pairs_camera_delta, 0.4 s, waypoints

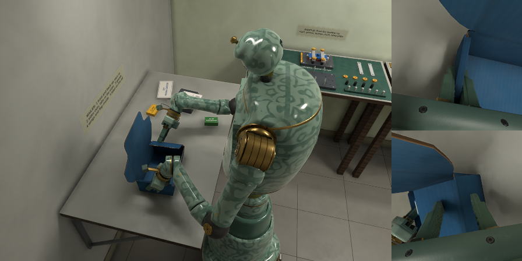R -167 43 1442, -44 89 10, 12 -6 99, 45. L -204 247 1306, -55 52 66, 17 -70 70, 8. Base. Camera 1145, 1 -70 -71

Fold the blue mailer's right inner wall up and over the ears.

R: position x=-4 y=+15 z=-5 rotation rx=+24.1 ry=+2.9 rz=-2.9 grip=-2 | L: position x=+0 y=+6 z=+5 rotation rx=-0.5 ry=+0.9 rz=-1.1 grip=-8
